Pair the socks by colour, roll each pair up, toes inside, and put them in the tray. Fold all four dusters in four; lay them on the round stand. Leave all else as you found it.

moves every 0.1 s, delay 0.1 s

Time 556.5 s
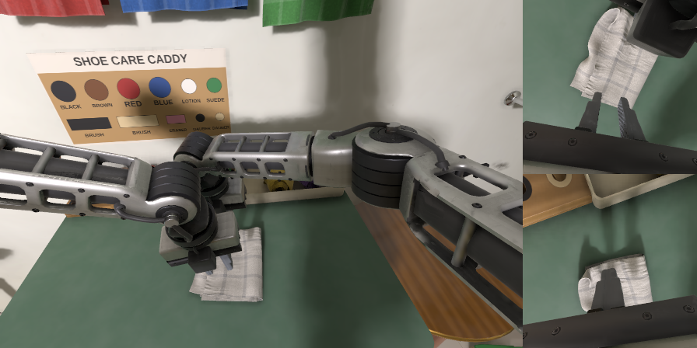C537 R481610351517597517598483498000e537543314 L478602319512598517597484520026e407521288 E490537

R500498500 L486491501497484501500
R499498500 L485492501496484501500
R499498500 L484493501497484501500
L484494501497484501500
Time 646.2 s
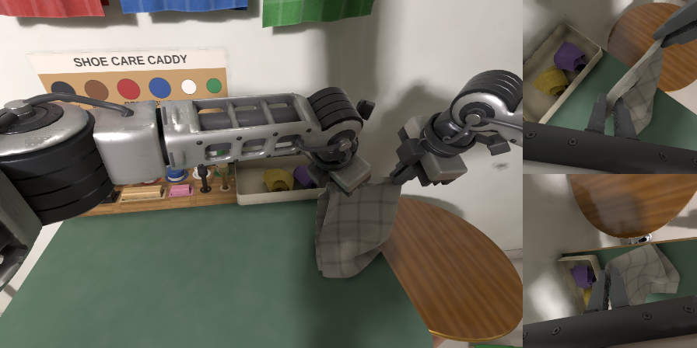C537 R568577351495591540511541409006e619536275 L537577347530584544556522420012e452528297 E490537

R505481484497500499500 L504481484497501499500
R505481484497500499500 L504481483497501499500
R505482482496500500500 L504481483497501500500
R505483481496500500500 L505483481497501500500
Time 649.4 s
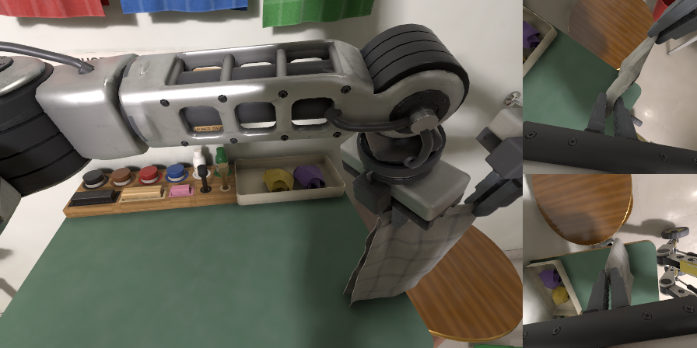C537 R574563316497598521512522403006e625530255 L543563312536590525550505413012e452521297 E490537

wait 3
R499503505 L499503504501500500500
R499506510501501500500 L499506510502499500500
R498510516503501500500 L498510516503498501500
R497512520504500500500 L497512519503498501500
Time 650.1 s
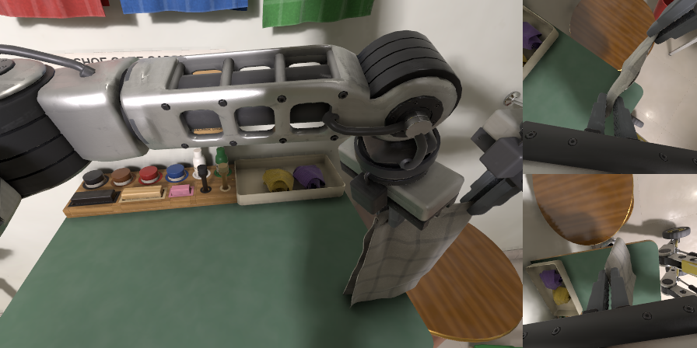C537 R574564318497598522511522403006e625531257 L543564314535589527550506414012e452522297 E490537

R497513523504500501500 L497512523504499501500
R496512525504500501500 L497512526504499500500
R497510526505500500500 L496511526504498500500
R497510527505500500500 L496509527505497500500
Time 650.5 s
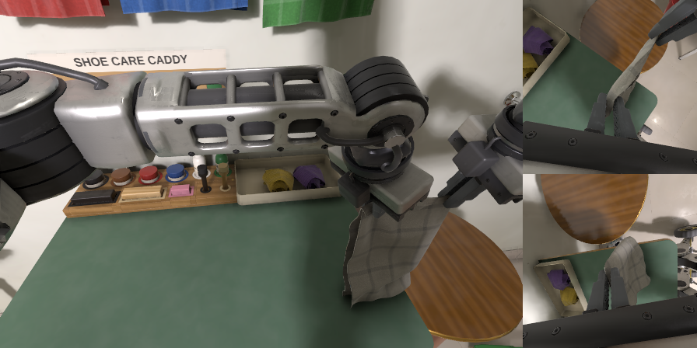C537 R573570327496596528511528405006e624532262 L542570324534588533552511415012e452524297 E490537

R497509527505500501500 L496508527505498501500
R497509527505500501500 L497509526504498501500
R497510526505500500500 L496511526504498501500
R497512525505500500500e496503512 L496513526504499500500
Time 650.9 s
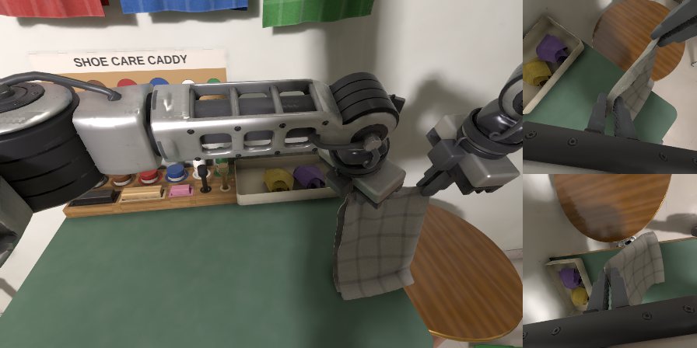C537 R572574339496594534511535407006e622534268 L540574335532586539555517418012e453526297 E490537

R497515524504500500500e495502512 L497514524504499500500
R497515523503500501500 L497515523503499500500
R497517522503501501500 L497516522502499500500
R498518521503501500500 L497518521503498501500
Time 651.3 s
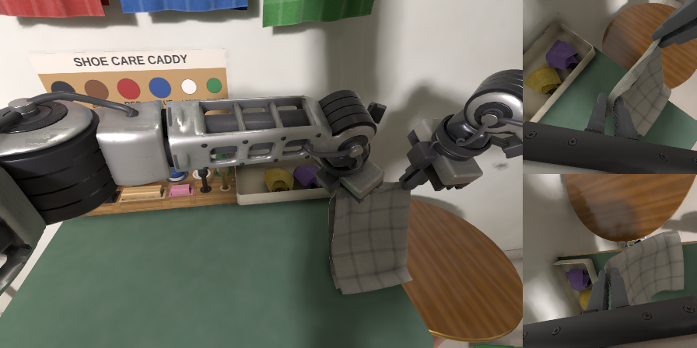C537 R570580350495592539511540409006e620536273 L539580346531584544556521420012e454530297 E490537

R498519519503500500500 L497519520
R498520518503500500500 L498520518502499500500
R498522517503500500500 L497522517502499500500
R498523516 L497522516502499500500
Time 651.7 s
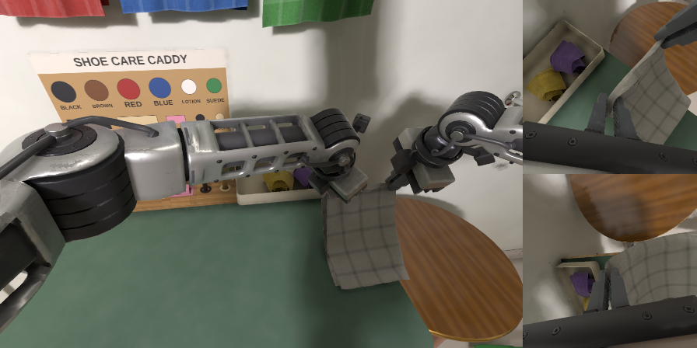C537 R569588359495590543510543410006e617539278 L538588355529583547557524422012e458535297 E490537

R499523513502500501500 L498522513502500500500
R499521511 L499522511502499500500
R499517508501500500500 L499518508
R500513506501500500500 L499512506
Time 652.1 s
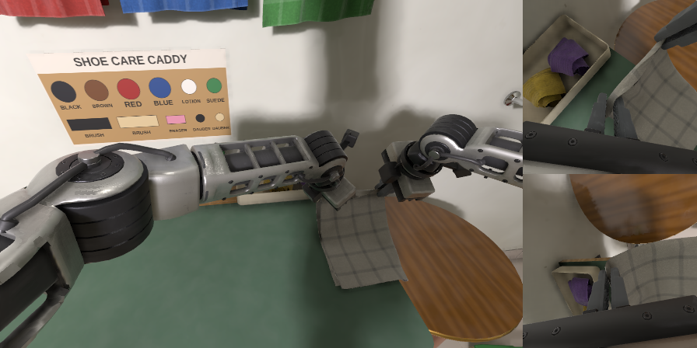C537 R569598365494589545510546412006e614543282 L537598361529582550558527423012e461541295 E490537

R500506503501500500500 L499506503
hold
hold
hold
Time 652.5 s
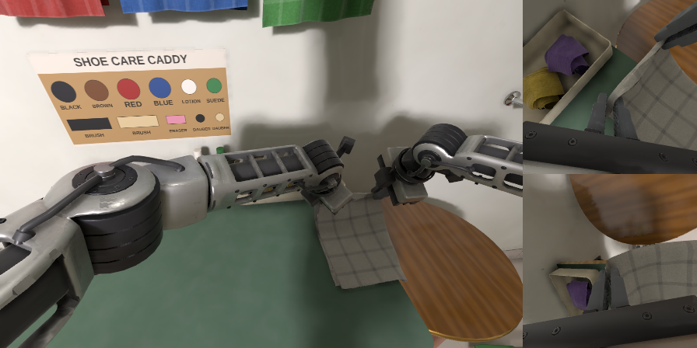C537 R568602366494588546510547412006e613544283 L537601362529581550558527423012e463543295 E490537

R500498497 L500498497501500500500
R501496493501500500500 L501497493
R501495488502500500500 L501495489502499501500
R502495485502500500500 L501495486502499501500
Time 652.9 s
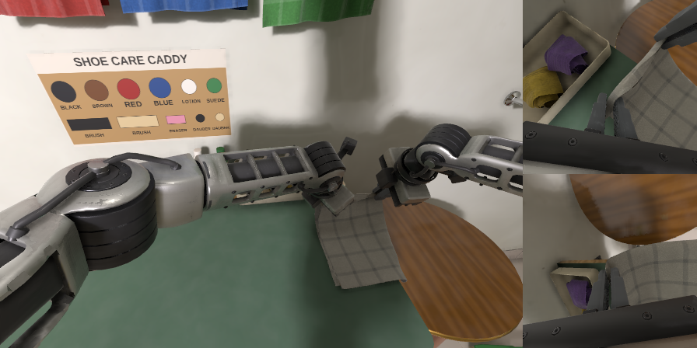C537 R569600363495588548510548413006e615543280 L537600360528581552559529424012e461542295 E490537

R502496483502500500500 L502496482502499500500
R502497482502500500500 L502498481502499500500
R502500481503500501500 L502501481502499501500
R502502481 L503503481502499500500
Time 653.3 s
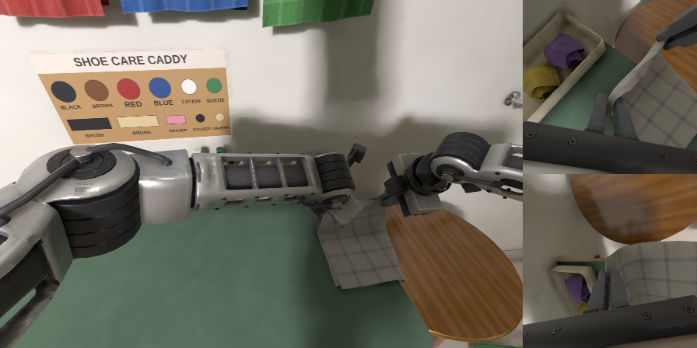C537 R569599357495586550510551414006e618542275 L538599353527579555560531426012e458540296 E490537

R503504481502500500500 L503504482502499500500
R502505482502500500500 L502505482502499500500e497504500
R502506482502500500500 L502505482502499501500
R502507483503500501500 L503507482502499501500
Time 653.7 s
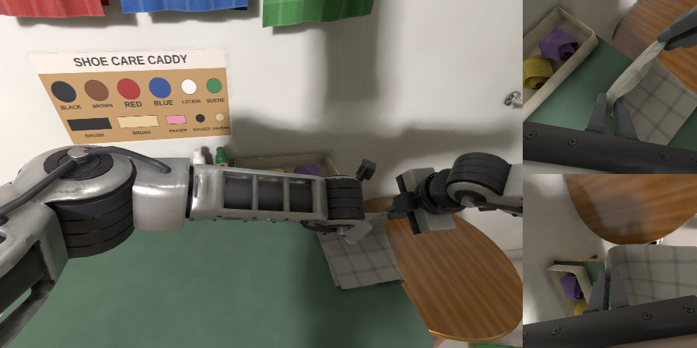C537 R570601347494584553510554416006e622539267 L539601344526577558561534428012e457540296 E490537

R503508483503500501500 L503509483502499500500
R502510483502499500500 L502510483502499500500
R502511484502499500500 L502511485
R502512485502500500500 L502512485502499501500
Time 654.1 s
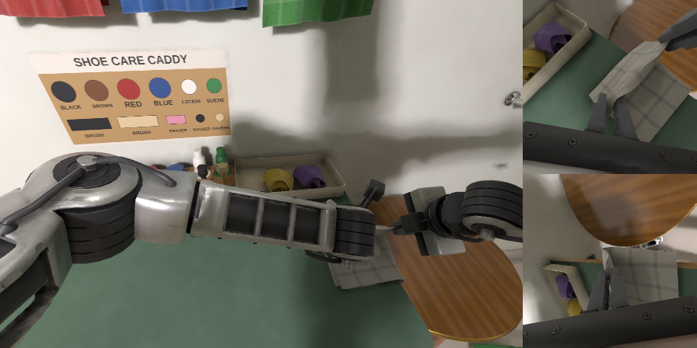C537 R571605341493582556510557418006e624537262 L540605337525575561561536430012e458542296 E490537

R502512486502500500500 L502512485
R502512487502500501500 L502512486502499500500
R502513487502500501500 L501513488502499500500
R501513488502500500500 L502513489502499500500
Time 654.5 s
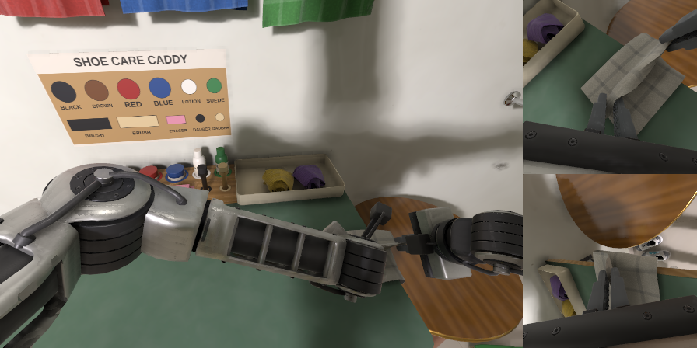C537 R572610335493580559510559420006e625536259 L541610331524574563562539432012e460544295 E490537

R501511492502500500500 L501511491502500500500
R501508495 L501507494
R501504497501500500500 L500504497
hold
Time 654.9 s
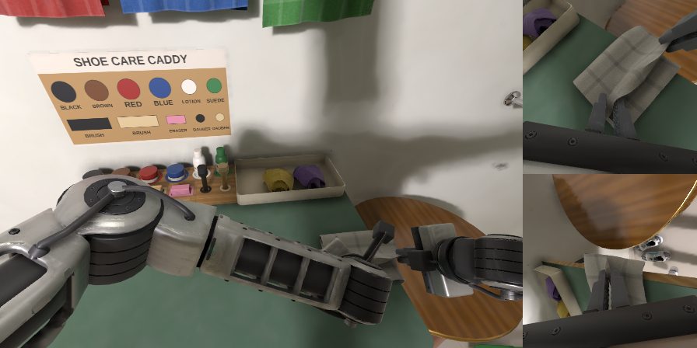C537 R572614332492579561510561422006e625535258 L541614328524572565562540433012e461547294 E490537

hold
hold
R500500499500499499500 L500500498
R500500497499498498500 L500501496499499500500
R501500495499497497500 L500501495
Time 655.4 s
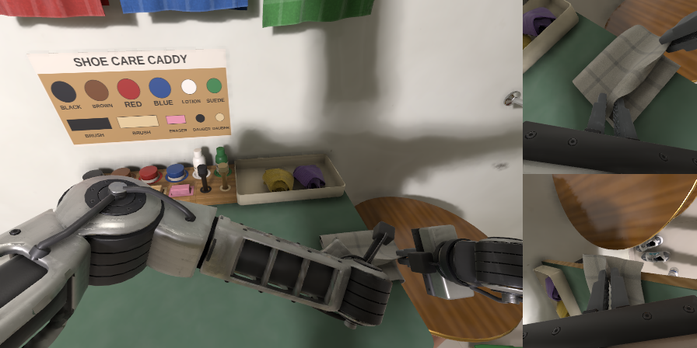C537 R572614331493579561511561422006e625535258 L541614328524572565562540433012e462547294 E490537

R501500496500497497500 L501500495499500500500
R501500497500498498500
hold
R500500500
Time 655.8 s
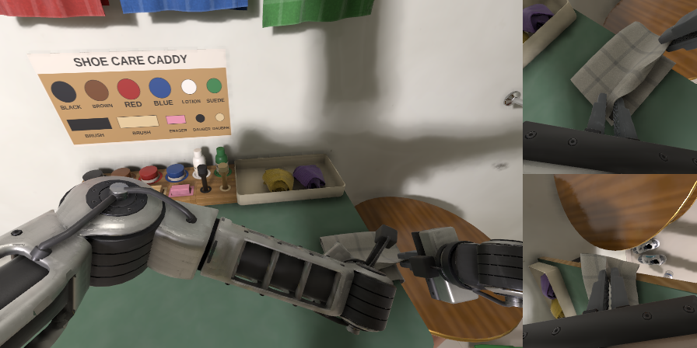C537 R573614329493580560516560422006e625535257 L542614326523573564563539432012e462548294 E490537

hold
R500500500500500500517 L500500500500500500512
R500500500
hold
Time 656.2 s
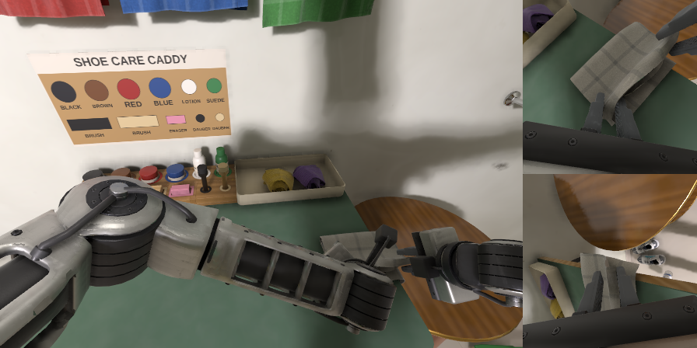C537 R573614329493580560516560422023e625535257 L542614326523573564563539433024e462548294 E490537

hold
hold
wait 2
R500497495499497499500 L500497495498501500500
R501495489498495497500 L501494489497501500500
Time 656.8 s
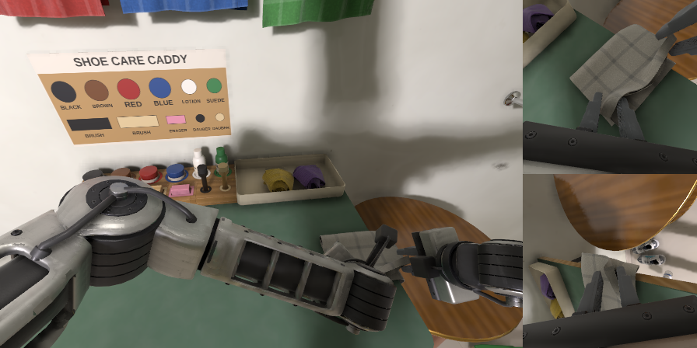C537 R573614329493580560516560422023e625535257 L542614325523574564562539432024e462548294 E490537

R502492488497495496500 L501491488497501500500
R502491489497495496500 L502490489497502500500
R501488491498495496500 L501488491497502499500e495496502
R501486492498495497500 L501487492498501499500e494495502
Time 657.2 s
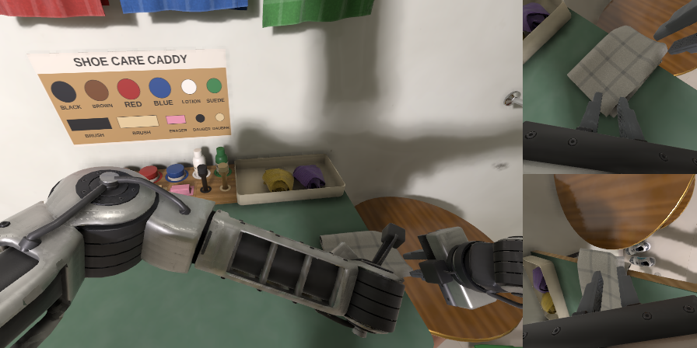C537 R573610324493583556527555421023e626530252 L542610320525577559561535429024e460545295 E490537

R501485493497495497500 L501486493497501500500e496493502
R501486495497496497500 L501486495e496492502
R500491497 L501491497499501500500
R500497499500499499500 L500497499
